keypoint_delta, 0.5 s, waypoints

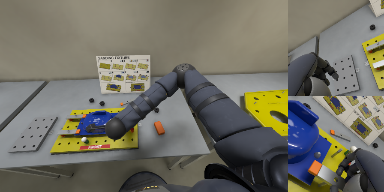R -113 511 256, 0 100 0, -5 0 100, 10, tips 17 29 107, 18 63 108, 6 45 63, -10 43 56, -22 42 51. L -528 297 110, 0 100 0, 32 0 -95, 20, tips 15 -23 124, 15 -71 125, 6 -43 74, -10 -40 66, -21 -39 60. Base. Head -14 46. Camera 599, 0 72 69, 100 0 0

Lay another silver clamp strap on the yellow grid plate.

R499503499499500510500500489t500508497i502489494m500499501r500500500l500500500 L501499500498501504501501496t500500500i500500500m500500500r500500500l500500500 B500500500 E501500
